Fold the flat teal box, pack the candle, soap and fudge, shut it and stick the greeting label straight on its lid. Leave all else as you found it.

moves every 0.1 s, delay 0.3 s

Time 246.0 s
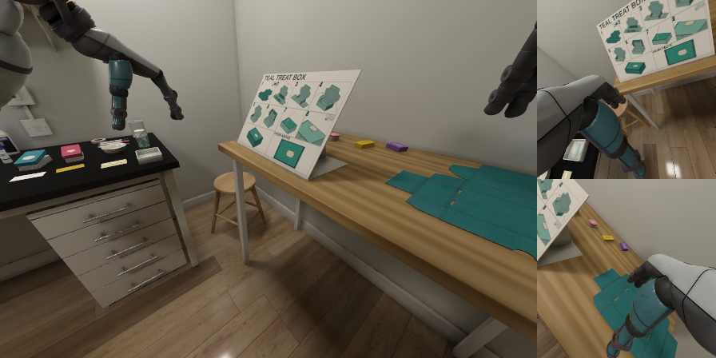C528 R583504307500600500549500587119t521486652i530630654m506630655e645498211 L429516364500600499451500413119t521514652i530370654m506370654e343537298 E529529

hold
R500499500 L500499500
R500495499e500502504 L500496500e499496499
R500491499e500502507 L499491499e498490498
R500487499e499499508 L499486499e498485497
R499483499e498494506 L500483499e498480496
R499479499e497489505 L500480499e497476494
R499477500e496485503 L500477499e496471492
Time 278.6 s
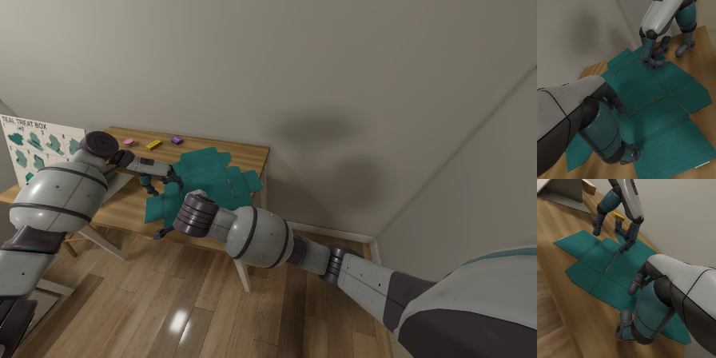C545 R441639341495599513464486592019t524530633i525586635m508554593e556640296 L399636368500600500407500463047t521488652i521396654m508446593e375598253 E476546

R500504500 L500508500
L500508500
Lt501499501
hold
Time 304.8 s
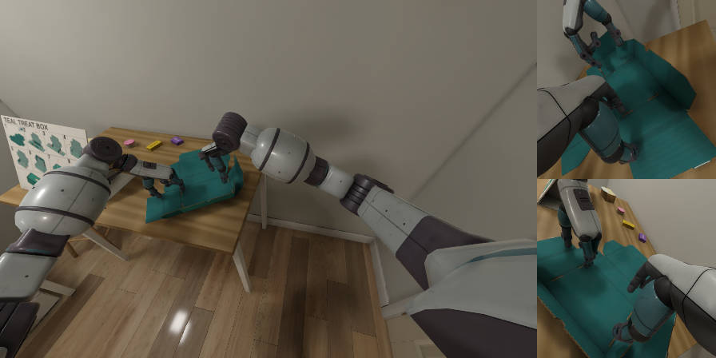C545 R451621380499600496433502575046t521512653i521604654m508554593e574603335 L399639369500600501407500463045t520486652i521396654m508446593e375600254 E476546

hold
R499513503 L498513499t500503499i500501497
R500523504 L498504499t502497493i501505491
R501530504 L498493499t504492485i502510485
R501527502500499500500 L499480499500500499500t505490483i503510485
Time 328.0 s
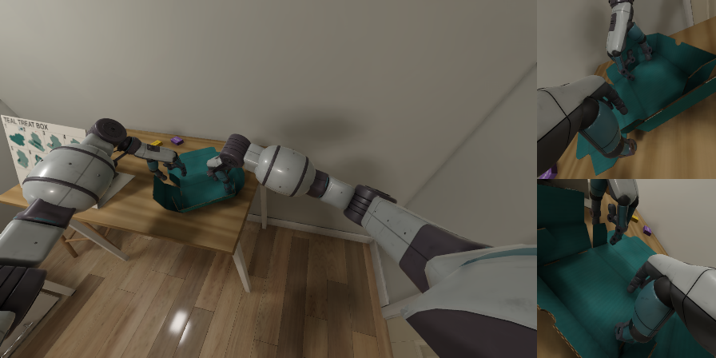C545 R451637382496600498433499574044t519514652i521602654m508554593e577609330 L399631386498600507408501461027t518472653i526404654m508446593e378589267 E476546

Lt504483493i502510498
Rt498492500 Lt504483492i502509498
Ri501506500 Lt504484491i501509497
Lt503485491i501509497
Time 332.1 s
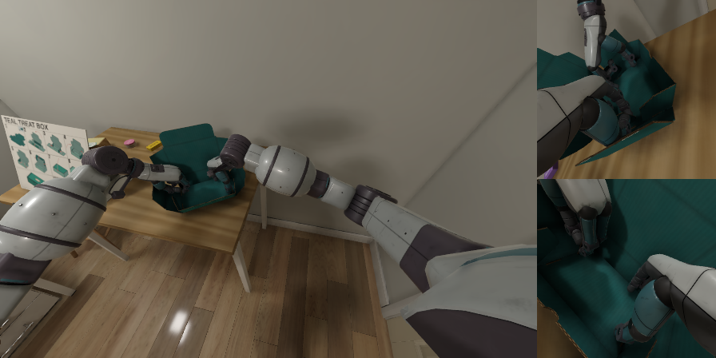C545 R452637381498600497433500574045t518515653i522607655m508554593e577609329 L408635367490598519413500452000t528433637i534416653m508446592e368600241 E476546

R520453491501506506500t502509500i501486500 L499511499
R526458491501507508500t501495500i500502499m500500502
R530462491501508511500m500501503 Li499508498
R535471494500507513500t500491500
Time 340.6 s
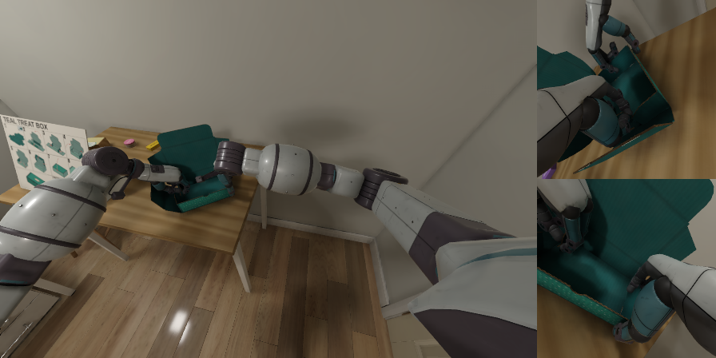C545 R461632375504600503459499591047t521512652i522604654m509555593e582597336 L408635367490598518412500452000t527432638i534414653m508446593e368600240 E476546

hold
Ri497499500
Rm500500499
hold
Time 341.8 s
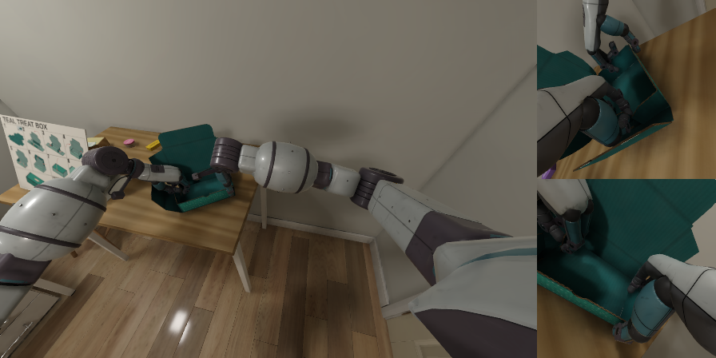C545 R460632375506600502461501592046t522511652i520603654m508554593e580598337 L408635367490598518412500452000t527432638i534414653m508446593e368600241 E476546

R502526499i501501501
Rt500502500
hold
hold
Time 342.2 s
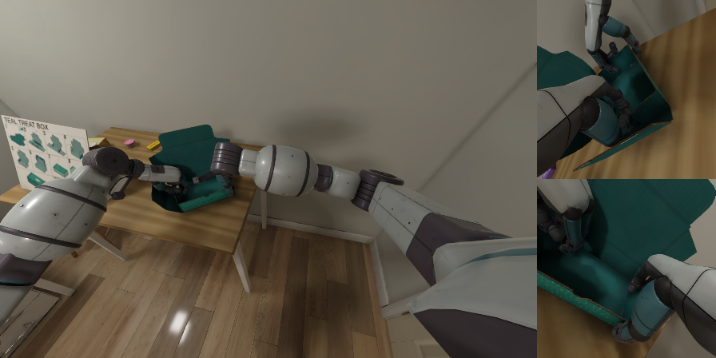C545 R460633376506600505461497592048t521511653i521604654m509554592e580599337 L408636367490598518412500452000t527432638i534414653m508446593e368600241 E476546

Rt500503500m500500501
R502527499491499497500
R503528498490498496500
R503529499
R502530499490499497500t500503499
hold
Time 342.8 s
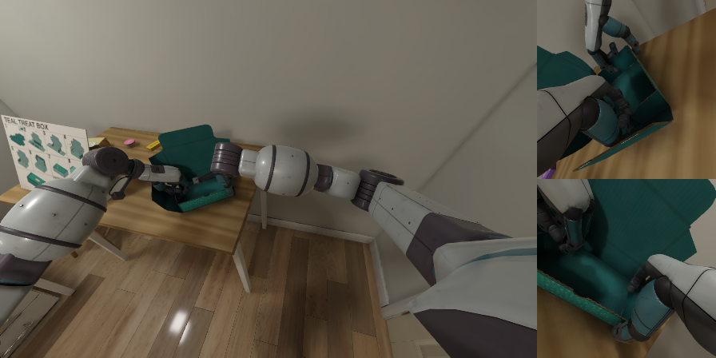C545 R460632376506600505460498592047t521512653i521604654m509554593e580599337 L408635367490598518412500452000t527432638i534414653m508446593e368600241 E476546

Rm499501500
hold
hold
Rm499500501 L499504503
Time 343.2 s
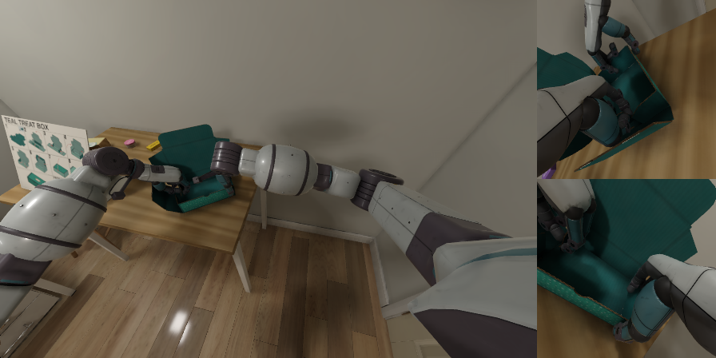C545 R460632376507600505459498591046t521513652i521604654m509554593e580599337 L408635367490598518412500452000t527432638i534414653m508446593e367600241 E476546

Rt500501500 L499505503
hold
Rm500500501
hold
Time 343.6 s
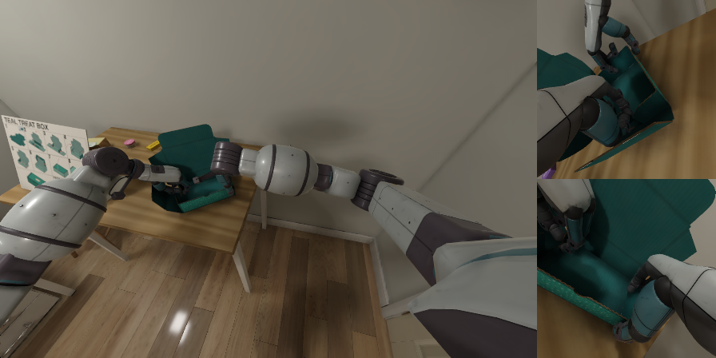C545 R460632376506600505460498591046t521513652i521604654m508555593e580599337 L408635367490598518412500452000t527432638i534414653m508446593e367600241 E476546

Rt499501500
hold
Rt498501500
hold
R503530499490500496500t498501501
R503530499490500495500
R502530499490500494500m500499500
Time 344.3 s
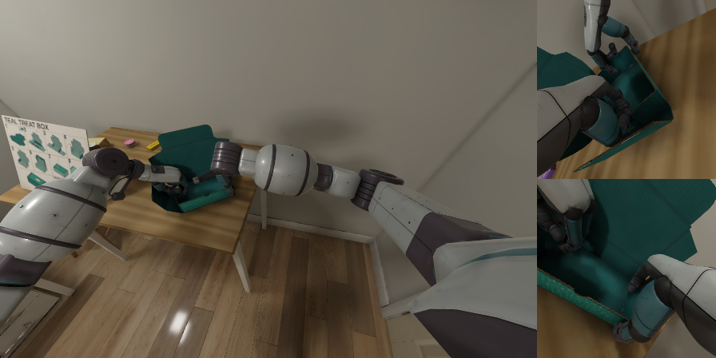C545 R460632376506600505459498591046t520513652i521604654m509555593e580599337 L408636367490598518412500452000t527432638i534414653m508446593e367600241 E476546

R502530499t499501500
hold
hold
R503530499491499496500m499500500
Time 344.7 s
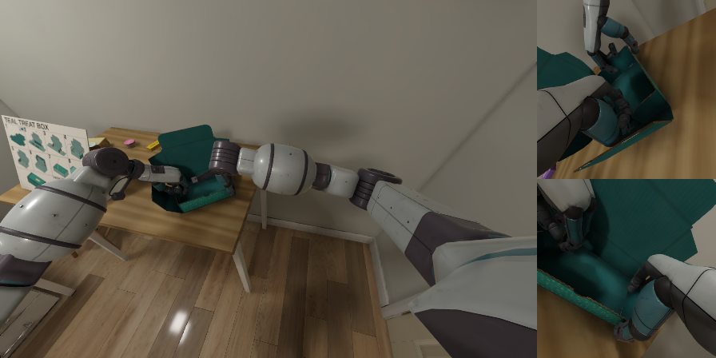C545 R460632376509599504460500592046t519513653i521604654m509554593e578598338 L408636367490598518412500452000t527432638i534414653m508446593e368600241 E476546

R503530499491499495500
R503530499491499495500
Rt499500499i500500499
Rm499500499
Ri499500499
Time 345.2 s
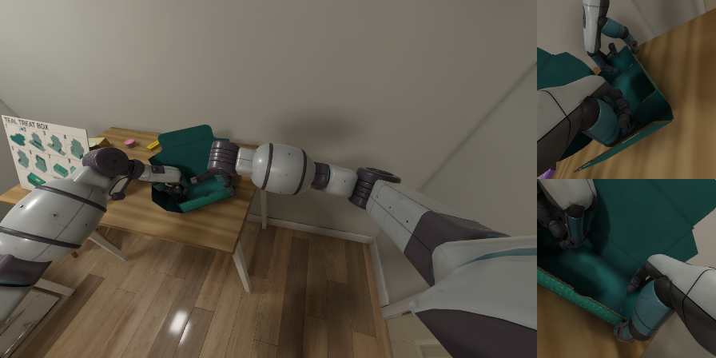C545 R460632376511599505459500591046t518513653i522604654m508554593e578598338 L408636367490598518412500452000t527432638i534414653m508446593e368600241 E476546

Rt499501500
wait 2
Rt487518498
Rt486520498
Rt489517498
hold
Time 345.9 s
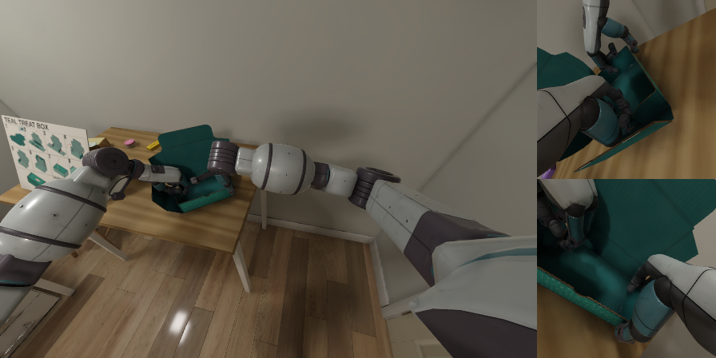C545 R460632376511599505459500591044t515515652i522603653m508554593e578598338 L408635367490598518412500452000t527432638i534414653m508446593e367600241 E476546

Rm500499499
hold
hold
hold
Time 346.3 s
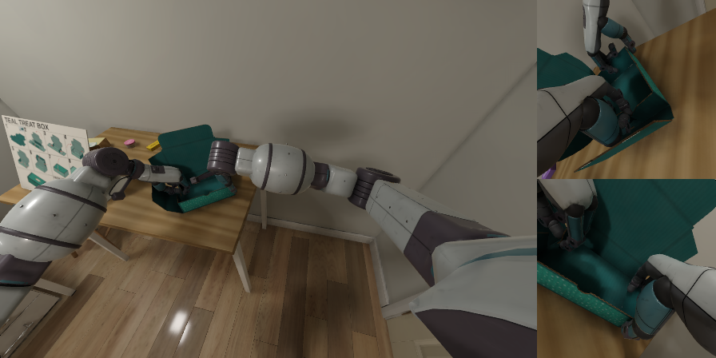C545 R460632376511599505460500592039t507520652i521604653m508556594e578598338 L408635367490598518412500452000t527432638i534414653m508446593e368600241 E476546

hold
R503525500 L500505504
R503519499 L500506503
R503514500492499496500
R503511500493499495500 L499506503i499507499
R503511500494500495500
R502511500496500495500
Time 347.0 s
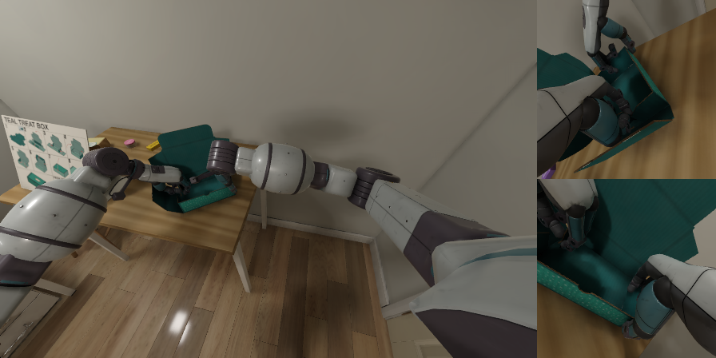C545 R461632375512599503460502591038t506521652i521604653m508556595e578597338 L409636367490598518412500452000t527432637i534414653m508446592e368600240 E476546

L498506502
hold
hold
R502515501
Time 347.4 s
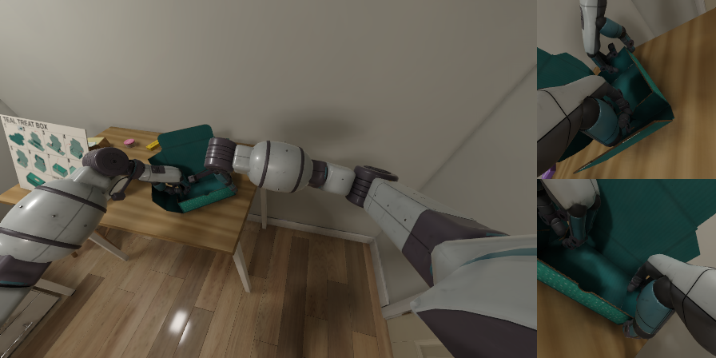C545 R461632375517599502460505591037t505523652i522605653m508556595e576597339 L409635366490598518412500452000t527432637i534413653m508446592e368600240 E476546

R502522501
R503528501496500498500
R503532501
R503532501
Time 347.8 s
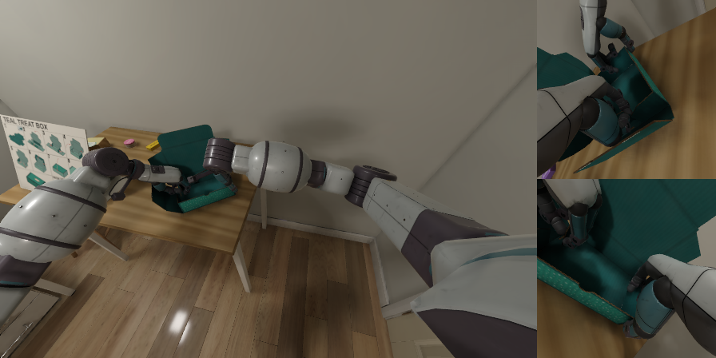C545 R461632375516599503460504591037t505522652i522604653m508555594e576597339 L408636367490598518412500452000t527431637i534413653m508445593e368600241 E476546

R503531500
R503530500
hold
hold
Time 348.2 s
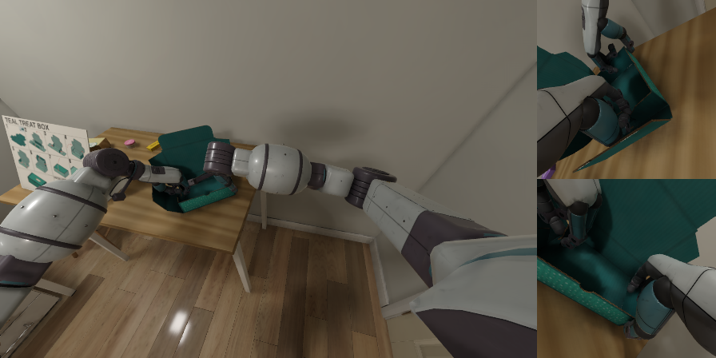C545 R460633376516599506460501592037t503522651i522603653m509556594e575598339 L408636367490598518412500452000t527431637i534413654m508446593e367601241 E476546

Rt498492499m500500499
Rt498488499m500500499
Rt497485498m500499500
Rt499495500i501500500m500500501
R504529500t501504501
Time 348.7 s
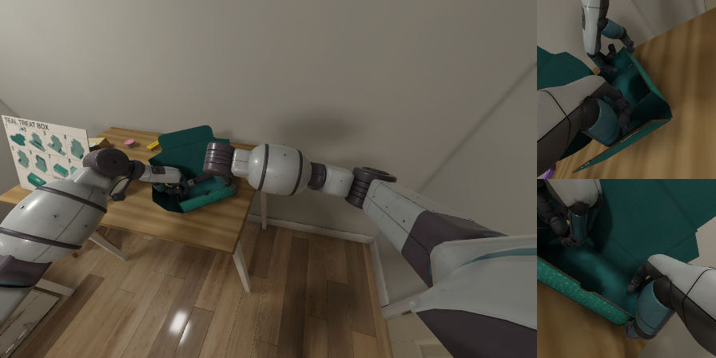C545 R460633376516599507460500592043t502516651i521603653m509556594e576598339 L408636367490598519412500452000t527431637i534413654m508446593e368600241 E476546

Rt502508501
hold
hold
hold
